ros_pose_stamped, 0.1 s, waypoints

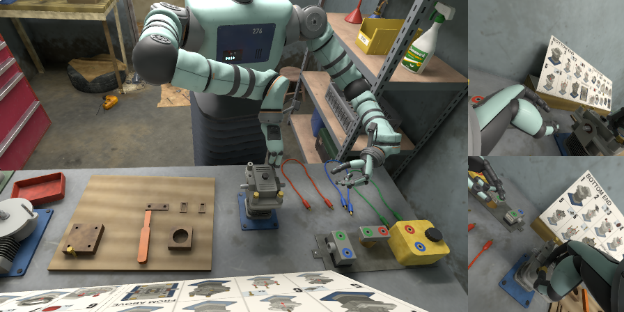R 453 -23 160, -1 1 -100, 97 -24 -1, 2, tips 16 28 91, 16 48 93, 5 37 53. L 542 136 156, -20 -95 -26, -98 21 0, 12, tips 13 -22 104, 13 -56 105, 5 -37 62. Base. Camera 871 -292 678, -65 24 -72, 29 96 6
right_pose: {position: {x: 0.4534, y: -0.0232, z: 0.1600}, orientation: {x: -0.786, y: -0.618, z: 0.000, w: 0.005}}
right_gripper: {position: 0.0021}
right_thumb: {thumb_x: 0.0163, thumb_y: 0.0281, thumb_z: 0.0906}
right_index: {index_x: 0.0160, index_y: 0.0481, index_z: 0.0926}
right_middle: {middle_x: 0.0053, middle_y: 0.0374, middle_z: 0.0532}
left_pose: {position: {x: 0.5418, y: 0.1357, z: 0.1563}, orientation: {x: 0.499, y: -0.616, z: 0.383, w: 0.474}}
left_gripper: {position: 0.0116}
left_thumb: {thumb_x: 0.0127, thumb_y: -0.0223, thumb_z: 0.1042}
left_index: {index_x: 0.0129, index_y: -0.0564, index_z: 0.1053}
left_middle: {middle_x: 0.0055, middle_y: -0.0366, middle_z: 0.0624}
base: {forward: 0.0000, left: 0.0000, turn_left: 0.000}

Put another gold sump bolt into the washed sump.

right_pose: {position: {x: 0.4533, y: -0.0224, z: 0.1608}, orientation: {x: -0.766, y: -0.643, z: 0.003, w: -0.001}}
right_gripper: {position: 0.0059}
right_thumb: {thumb_x: 0.0157, thumb_y: 0.0250, thumb_z: 0.0905}
right_index: {index_x: 0.0159, index_y: 0.0512, index_z: 0.0925}
right_middle: {middle_x: 0.0054, middle_y: 0.0375, middle_z: 0.0532}
left_pose: {position: {x: 0.5418, y: 0.1354, z: 0.1564}, orientation: {x: 0.500, y: -0.616, z: 0.383, w: 0.474}}
left_gripper: {position: 0.0112}
left_thumb: {thumb_x: 0.0129, thumb_y: -0.0224, thumb_z: 0.1044}
left_index: {index_x: 0.0125, index_y: -0.0560, index_z: 0.1051}
left_middle: {middle_x: 0.0054, middle_y: -0.0366, middle_z: 0.0626}
base: {forward: -0.0002, left: 0.0003, turn_left: 0.000}
